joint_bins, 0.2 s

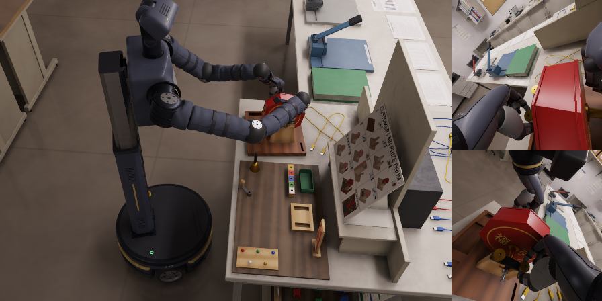R joints 73 16 -80 56 98 -56 -42, 646 -14 177, 0 -1 -100, 29 96 -1, 11, tips 15 27 124, 15 63 126, 6 43 74, -10 40 66, -21 39 60. L joints 40 13 -38 92 1 -100 61, 609 144 177, 0 0 -100, -87 -50 0, 12, tips 15 -26 125, 15 -64 126, 6 -44 74, -10 -40 66, -21 -39 59. Torso joints 756. Base. Camera 45 -1425 1535, 14 67 -73, 98 -18 2

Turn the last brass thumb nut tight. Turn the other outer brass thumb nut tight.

129 133 124 139 118 137 153 0 129 135 126 129 123 126 128 128 126 128 128 126 128 128 126 127 133 128 132 136 136 116 0 128 121 126 128 132 126 128 128 126 128 128 126 128 128 127 128 128 128 128
